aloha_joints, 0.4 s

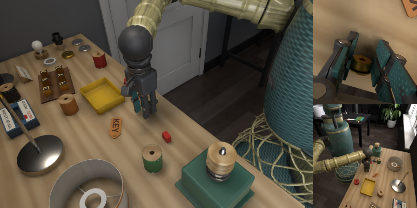R joints 101 16 91 103 102 92 38, 621 151 35, -1 -1 -100, 77 -63 0, 31. Torso joints 404. Camera 495 660 547, 13 -71 -69, -99 -12 -6
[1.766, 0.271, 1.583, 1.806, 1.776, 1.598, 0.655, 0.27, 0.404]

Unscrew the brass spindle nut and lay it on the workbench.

[1.748, 0.398, 1.625, 1.998, 1.567, 1.381, 0.741, 0.00, 0.404]
